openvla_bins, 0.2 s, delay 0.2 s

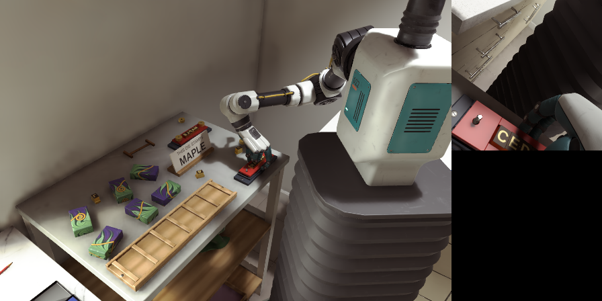R 110 40 1274, -4 81 58, 81 36 -46, 43, tips 15 18 124, 24 76 126, 6 76 126, -10 43 56, -22 42 51. Base. Camera 1654, 4 -82 -58

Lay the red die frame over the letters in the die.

128 128 128 128 128 128 163 128 124 128 128 132 128 128 133 128 128 128 131 128 126 130 128 128 128
